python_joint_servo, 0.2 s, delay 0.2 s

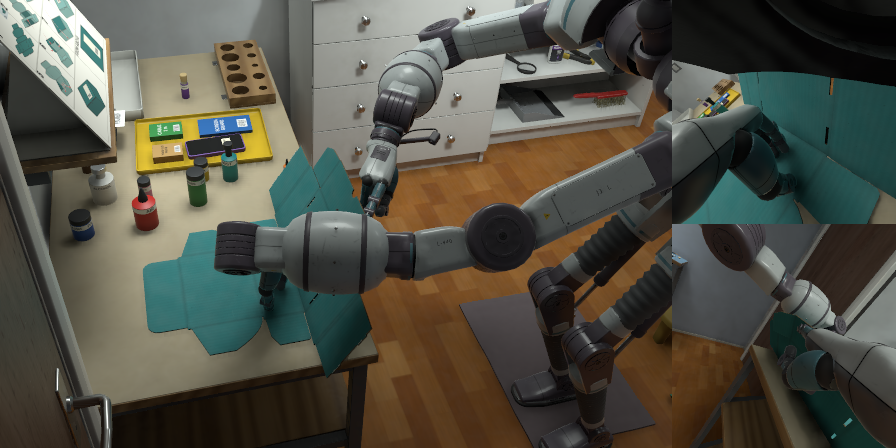R joints 68 51 -55 121 56 -38 6, 652 -34 893, 25 33 -91, 52 75 41, 0, tips 45 101 108, 38 186 108, 7 50 80. L joints 95 8 -48 33 83 -96 -98, 883 60 823, 0 0 -100, 45 89 0, 38, tips 21 -29 153, 30 -87 154, 6 -88 154. Torso joints 430. Base. Camera 1041 1092 1913, -20 -73 -66, -97 25 2
right.servo_j([1.194, 0.889, -0.963, 2.114, 0.973, -0.655, 0.103])
right.gripper.move(0.000)
right.move_thumb(0.045, 0.101, 0.108)
right.move_index(0.038, 0.186, 0.108)
right.move_middle(0.007, 0.050, 0.080)
left.servo_j([1.664, 0.145, -0.841, 0.581, 1.449, -1.673, -1.713])
left.gripper.move(0.038)
left.move_thumb(0.021, -0.029, 0.153)
left.move_index(0.030, -0.087, 0.154)
left.move_middle(0.006, -0.088, 0.154)
torso.move(0.430)
base.move(0.000, 0.000, 0.000)

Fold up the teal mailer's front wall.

right.servo_j([1.044, 0.920, -0.979, 2.173, 0.810, -0.583, 0.161])
right.move_index(0.038, 0.177, 0.120)
left.servo_j([1.661, 0.139, -0.843, 0.560, 1.446, -1.662, -1.727])
left.gripper.move(0.047)
left.move_thumb(0.022, -0.024, 0.154)
left.move_index(0.030, -0.095, 0.156)
left.move_middle(0.006, -0.089, 0.154)
